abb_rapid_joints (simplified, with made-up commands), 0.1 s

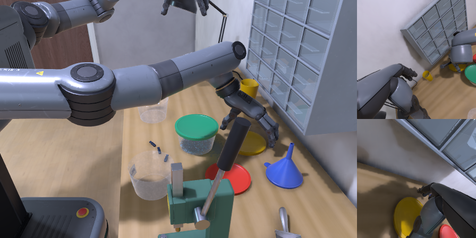R joints 83 11 -63 39 -139 76 -109, 721 41 32, 2 -2 -100, 91 -42 3, 96, tips 17 -24 116, 30 116 119, 6 118 118, -19 118 115. L joints 52 74 -13 120 75 -100 47, 543 274 314, 0 0 -100, -100 0 0, 96, tips 17 13 122, 29 -106 123, 6 -107 125, -18 -107 121. Torso joints 396. Camera 539 -606 491, -2 84 -54, 100 1 -1
T_ROB_R: MoveAbsJ [83.3,11.4,-63.1,39.2,-139.4,76.3,-108.7], v10, fine, tool0;
T_ROB_R: g_MoveTo 96.0;
T_ROB_R: Set_thumb [16.5,-23.7,116.3];
T_ROB_R: Set_index [30.2,116.5,118.6];
T_ROB_R: Set_middle [5.6,117.9,117.5];
T_ROB_R: Set_ring [-19.1,118.2,114.6];
T_ROB_L: MoveAbsJ [51.8,74.5,-12.7,119.8,74.6,-99.9,46.5], v10, fine, tool0;
T_ROB_L: g_MoveTo 96.0;
T_ROB_L: Set_thumb [16.8,12.6,122.0];
T_ROB_L: Set_index [29.1,-106.0,123.5];
T_ROB_L: Set_middle [5.6,-106.9,124.6];
T_ROB_L: Set_ring [-18.0,-107.0,121.0];
Set_torso [396.3];

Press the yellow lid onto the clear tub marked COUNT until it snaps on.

T_ROB_R: MoveAbsJ [83.3,11.4,-63.1,39.2,-139.4,76.2,-108.6], v10, fine, tool0;
T_ROB_R: Set_thumb [16.4,-24.1,116.1];
T_ROB_R: Set_index [30.7,119.8,116.2];
T_ROB_R: Set_middle [5.6,117.7,117.6];
T_ROB_R: Set_ring [-19.4,118.5,113.9];
